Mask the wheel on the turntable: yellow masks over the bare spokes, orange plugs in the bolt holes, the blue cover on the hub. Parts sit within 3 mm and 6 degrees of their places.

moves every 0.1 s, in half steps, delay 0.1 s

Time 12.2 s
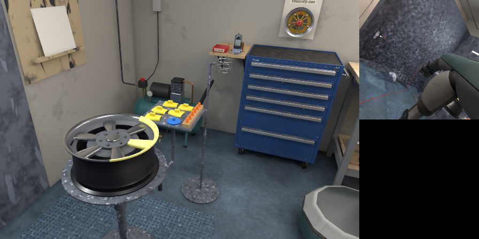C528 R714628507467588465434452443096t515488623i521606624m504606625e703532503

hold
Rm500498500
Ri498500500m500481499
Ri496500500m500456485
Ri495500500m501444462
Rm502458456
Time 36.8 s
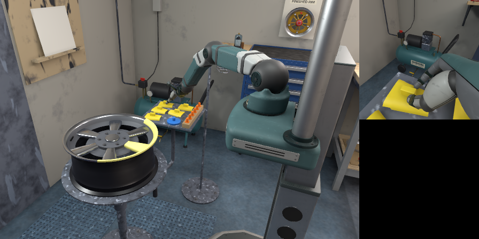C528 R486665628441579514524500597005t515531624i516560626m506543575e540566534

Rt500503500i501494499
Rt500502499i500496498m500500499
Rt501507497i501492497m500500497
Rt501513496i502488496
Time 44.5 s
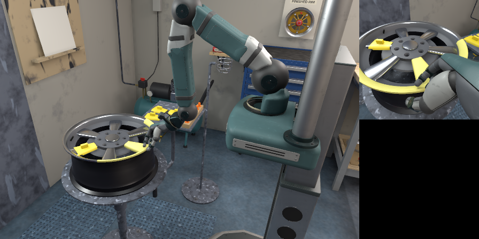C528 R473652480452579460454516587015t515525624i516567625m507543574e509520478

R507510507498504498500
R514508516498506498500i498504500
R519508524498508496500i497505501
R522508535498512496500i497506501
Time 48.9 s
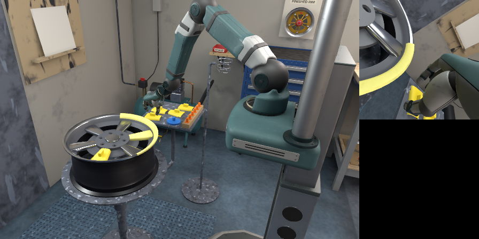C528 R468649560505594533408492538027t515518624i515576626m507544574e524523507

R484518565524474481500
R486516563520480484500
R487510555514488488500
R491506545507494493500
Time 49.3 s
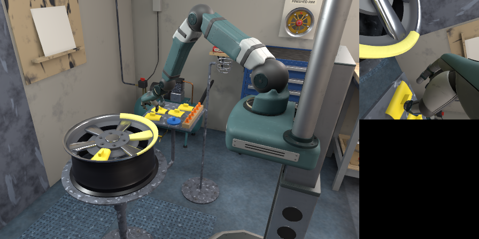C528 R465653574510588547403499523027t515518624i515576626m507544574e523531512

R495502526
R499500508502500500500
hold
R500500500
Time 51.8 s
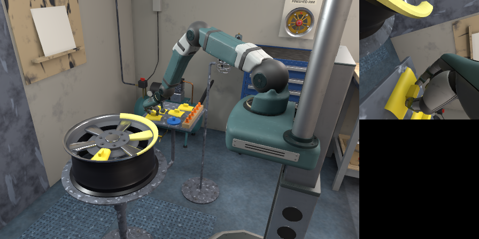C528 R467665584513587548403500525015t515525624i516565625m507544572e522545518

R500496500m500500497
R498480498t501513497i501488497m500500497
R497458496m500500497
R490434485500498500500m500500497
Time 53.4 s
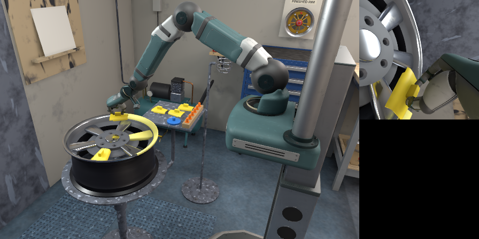C528 R423644528492587549401501483014t516526624i515565625m507545563e508528489

R424522394500478500500
R424522396500480500500
R427524401500482500500
R436522412500484502500
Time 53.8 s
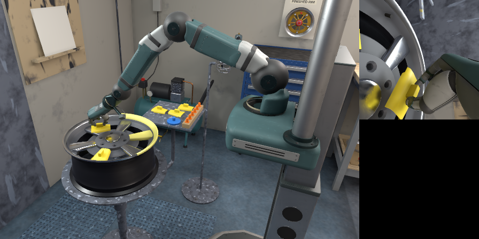C528 R409648510486587548404501471014t516526624i515565625m507545563e501536479

R448520425500486502500
R460514443500490502500
R472510460500494500500
R484506478500496500500
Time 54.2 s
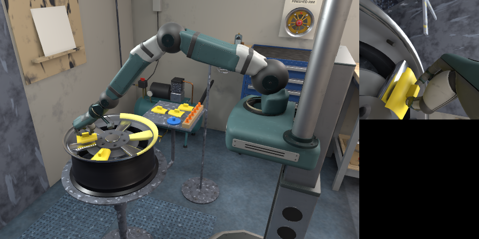C528 R400651497482587547407501463014t516526624i515565625m507545563e497542474

R495502491
hold
hold
R496514498498502498500
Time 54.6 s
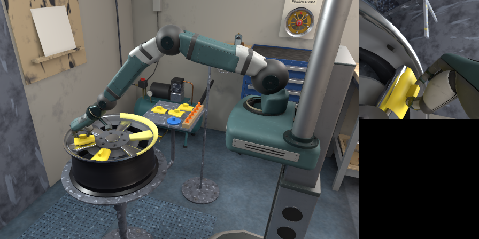C528 R400651497482586547407501463014t516526624i515565625m507545563e497543473

R492530497496502498500
R494536499
R498530500
R500516500500500500500
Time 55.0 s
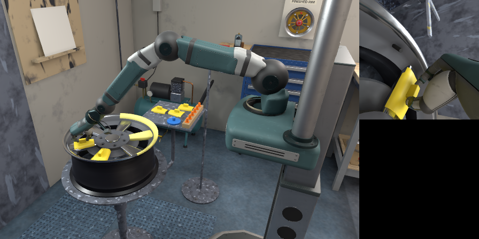C528 R399658497483587546407501464014t516526624i515565625m507545563e495549473

hold
hold
R500502500t500509498i501491498
Rt500503499i500497499
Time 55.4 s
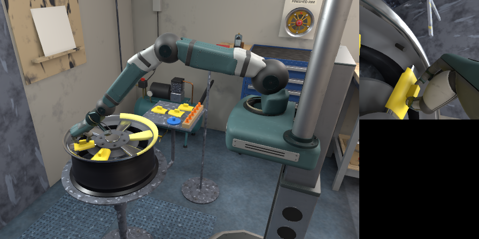C528 R399658497483587545407501464014t515526624i515565625m507545563e495549473

Rt500499500i500501500
Rt500497500i500503500
Rt500495500i500505500
Rt500494500i500508500m500499505
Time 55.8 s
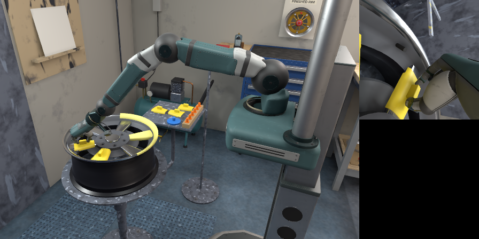C528 R399659497483588545407501463020t515521624i515569625m507545563e495549473

Rt500497500i500506500m500498507
Rm499498508
R500496500t500501500m499500506
R502478496m499501504
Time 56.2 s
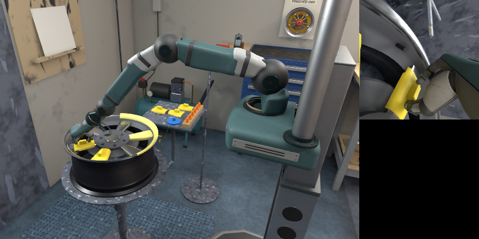C528 R399658496483588545407501463024t515520624i515574625m506543572e495549473

R509460491496502500500m500500502
R526452487488510501500m500500502
R542454487481520504500i500499500
R554460486475528505500
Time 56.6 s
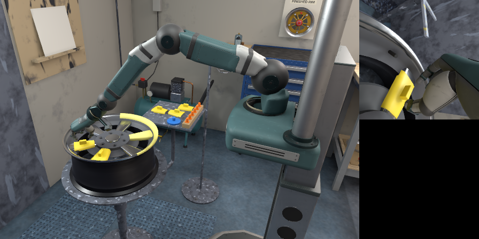C528 R404650494485590540405497470023t515520624i515574625m506543574e498538473

R560468487471530505500
R562476489469532504500
R562480489469534504500
R562484489469534504500
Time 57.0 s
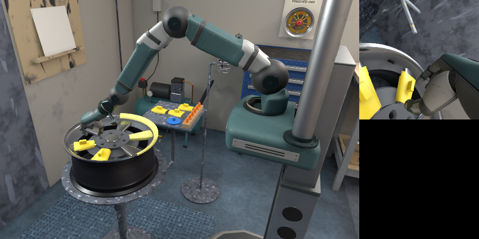C528 R417644490489597522401489495023t515520624i515574625m506543574e504526472

R563486491469534504500
R563488491471532505500
R561490491471532505500
R561494491471534505500
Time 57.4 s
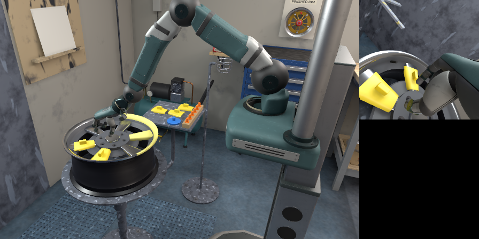C528 R432641487487599501404487525023t515520624i515574625m506543574e509517473

R561496491471534505500
R561496491471534505500
R564496489471534507500
R564500489471534507500
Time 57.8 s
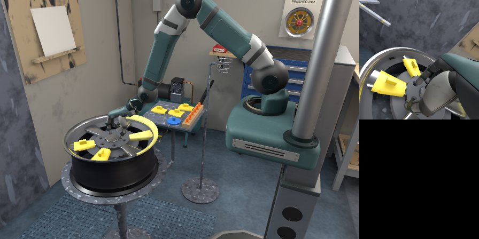C528 R443641485482597486412490547023t515520624i515574625m506543574e513512473

R563502491471534507500
R563504491471534505500
R564504489471532505500
R564508489471532507500
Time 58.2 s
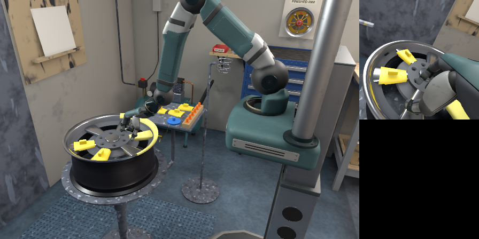C528 R458641481470591470429501571023t515520624i515574625m506543574e516509474

R564512489471534507500
R561518491473532507500
R558522491475530507500
R549530492477526505500
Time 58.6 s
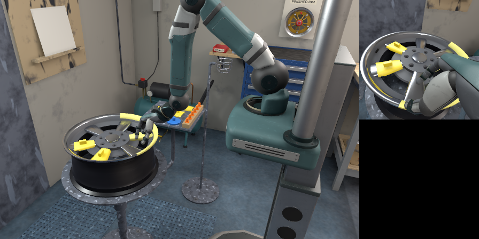C528 R469644479459583462445511583023t515520624i515574625m506543574e515511475

R537536492483520504500
R521540496490510501500
R506536499
R502522500500500500500
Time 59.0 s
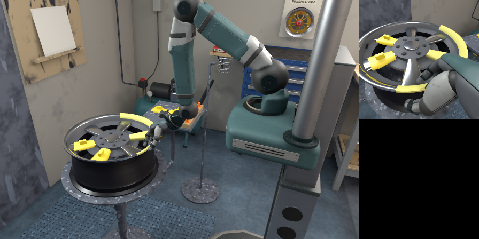C528 R473651478454579459453517587023t515520624i515573625m506543574e509519477

R504510500500500500500
R506508503
R507508509498504498500i498503500
R514508518498506498500
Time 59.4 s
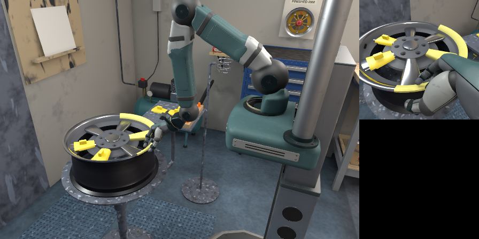C528 R474652480452578460454516587022t515520624i517571625m506543574e509520478

R521508529498510496500i497505500
R523506541498512496500i497506501
R524506551498516498500
R521506559498518498500i496508501
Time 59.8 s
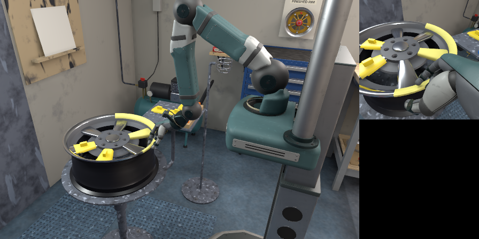C528 R478652488449578465462516591021t515520624i516570625m506543574e511520484

R518508567498518498500
R512508570500518498500i496509501
R508508571498518498500i497510501
R502508569498516498500i497511501
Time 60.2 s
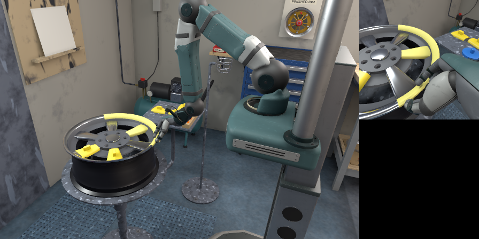C528 R481651504444578472476516596021t515520624i515570624m506543574e515520492

R497508562498514498500i497512502
R494510554498510498500
R491510543498508496500i498511501
R492512531i498510501
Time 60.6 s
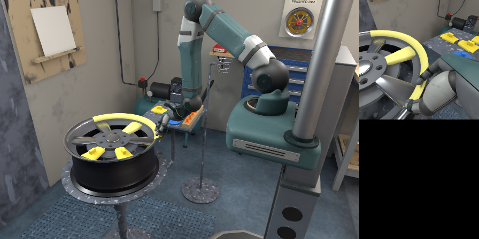C528 R480651515443579477483516597024t515520624i515575626m506543574e519519497

R494512517498504498500
R495510505
R496506498i497505500
R498494496i497503499
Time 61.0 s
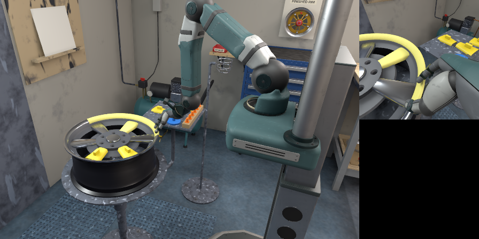C528 R479651517442578478484515597026t515520624i515579626m506543574e520519499

R499484494i497501499
R498484496i499498499
Ri501494500
R498498500i502494500
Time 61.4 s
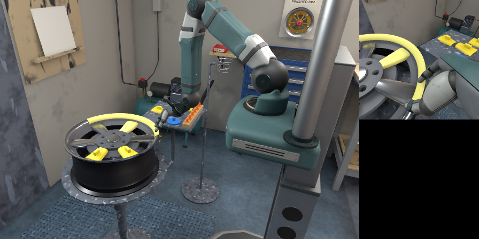C528 R479648516443579477484517597026t515520624i513579626m506543574e521516497

hold
R500496502t500497500i501500499
R499484506502498496500i500501500
R498472516507494495500
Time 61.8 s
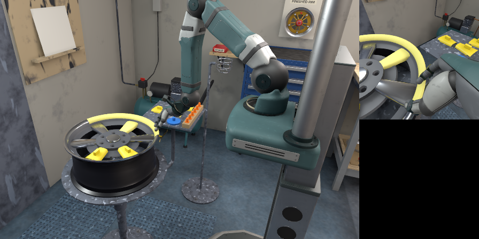C528 R479646517444580477483516597027t515518624i515576625m506543574e522515497

R494468530513488491500
R493476543518484486500
R491486555520480482500
R492492564524476481500
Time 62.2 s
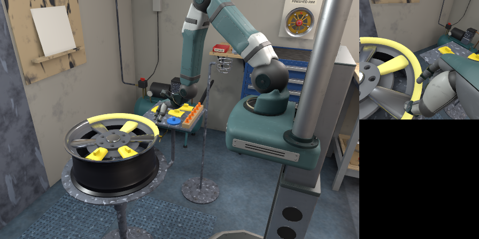C528 R478642525454587481474507596027t515517624i515576626m506543574e527510497

R492496566527474479500
R492500568525474479500
R492504570525474479500
R493506572525474479500
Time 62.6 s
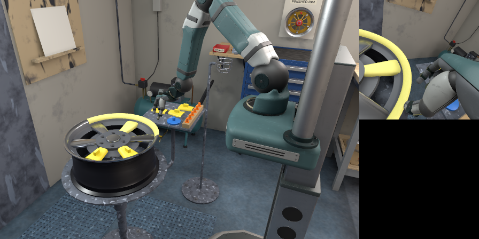C528 R476643542473596492453494588027t515517624i515576626m506543574e529512501

R493508572525472477500
R492510570523472477500
R491510571523474479500
R493512574523474479500
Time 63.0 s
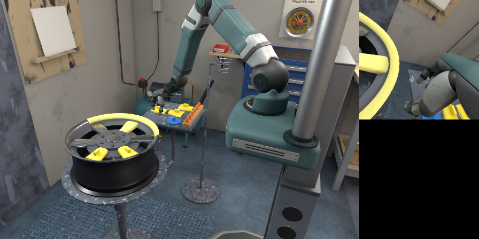C528 R475645555488599503437490577027t515517624i515576626m506543574e529516506

R493512576523472477500
R493514576523472477500
R491514579523472477500
R490516583521472476500
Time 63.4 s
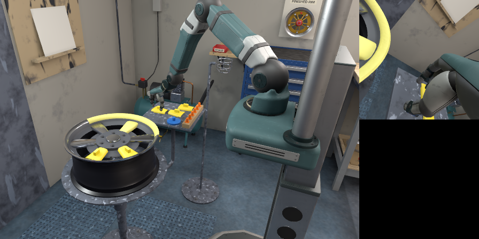C528 R474648574505598520420492559027t515517624i515576626m506543574e528523512

R491518590521474476500
R493518592521476478500
R494514588516480482500
R493512578512486485500
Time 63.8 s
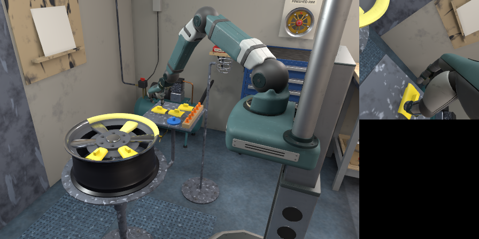C528 R472651591514593533411498545027t515517624i515576626m506543574e528534519

R495508562509492491500
R497504544
R497500524
hold
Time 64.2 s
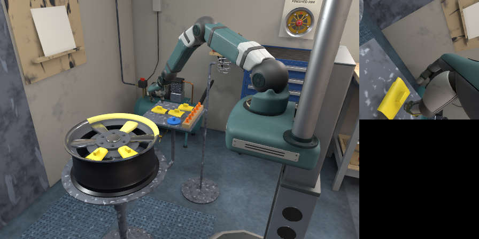C528 R472652601517591537409500542027t515517624i515576626m506543574e528541522

hold
R500500500500500500500
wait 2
R503516506
R509534513500502500500
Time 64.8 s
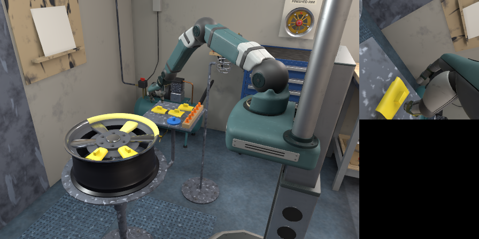C528 R472653602517591537409500542027t515517624i515576626m506543574e528543522

R510548517
R510548519500504500500
R508542517
R507532513
